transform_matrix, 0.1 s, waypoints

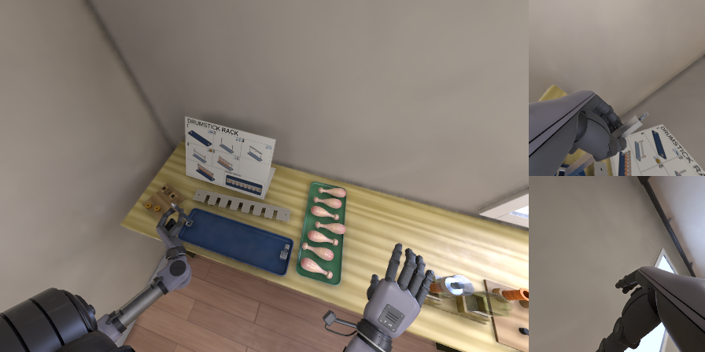R 447 -165 354, 89 -5 -45, 45 1 89, 96, tips 15 -12 123, 26 105 124, 5 106 125, -16 106 122, -40 102 103. L 286 468 171, 95 30 0, 30 -95 -1, 8, tips 15 -36 124, 22 -60 125, 5 -59 125, -12 -43 56, -28 -40 51. Base. Camera 218 38 877, 45 30 -84, 55 -83 0
right matrix: 0.043 0.454 0.890 0.447 0.999 0.006 -0.051 -0.165 -0.028 0.891 -0.454 0.354; gripper: 0.096; thumb: 0.015 -0.012 0.123; index: 0.026 0.105 0.124; middle: 0.005 0.106 0.125; ring: -0.016 0.106 0.122; little: -0.040 0.102 0.103
left matrix: 0.006 0.304 0.953 0.286 -0.005 -0.953 0.304 0.468 1.000 -0.007 -0.005 0.171; gripper: 0.008; thumb: 0.015 -0.036 0.124; index: 0.022 -0.060 0.125; middle: 0.005 -0.059 0.125; ring: -0.012 -0.043 0.056; little: -0.028 -0.040 0.051
base: 0.000 0.000 0.000

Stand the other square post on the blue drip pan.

right matrix: 0.043 0.455 0.890 0.447 0.999 0.005 -0.051 -0.165 -0.028 0.891 -0.454 0.354
left matrix: 0.012 0.342 0.940 0.286 -0.012 -0.940 0.342 0.469 1.000 -0.016 -0.007 0.166; gripper: 0.000; thumb: 0.018 -0.059 0.115; index: 0.021 -0.049 0.122; middle: 0.005 -0.048 0.120; ring: -0.012 -0.042 0.056; little: -0.027 -0.040 0.051
